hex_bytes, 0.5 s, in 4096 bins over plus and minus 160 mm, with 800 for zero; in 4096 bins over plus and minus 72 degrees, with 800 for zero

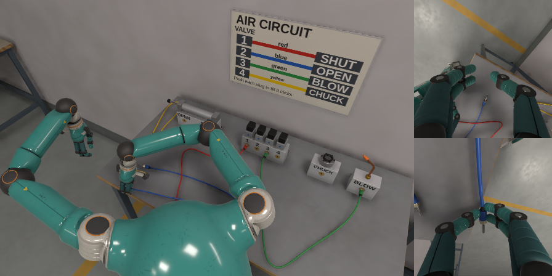R -361 960 641, -21 98 0, -19 -4 -98, 7, tips 0 -13 145, 12 9 147, -12 12 147. L -542 871 779, 0 100 0, 7 0 100, 25, tips 0 21 146, 12 -20 147, -12 -20 147. Base. Camera 1015, -3 72 69, 100 4 0

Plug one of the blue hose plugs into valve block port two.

800800800800800800FFF800800800800800800800800800800800800800800800CD5800800800800800800800800800800800800
